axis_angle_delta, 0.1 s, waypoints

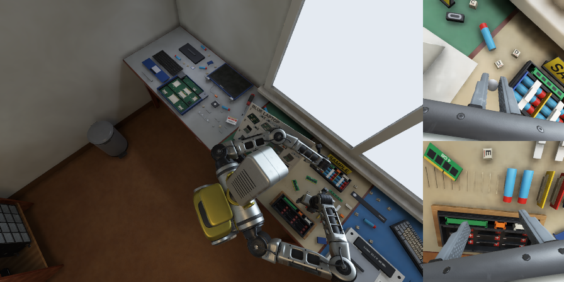R 410 -169 78, 0 1 -100, 63 -78 0, 83. L 593 67 76, 32 39 -86, 77 -63 0, 18. Base. Camera -107 -108 1268, 13 39 -91, 93 -36 -2

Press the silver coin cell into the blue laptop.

right position: 0.0 0.0 0.0; rotation: -0.10 0.93 0.36 0.1
left position: 0.0 0.1 0.1; rotation: 0.48 0.56 0.67 0.6; gripper: 0.0
base: 0.0 0.0 0.0
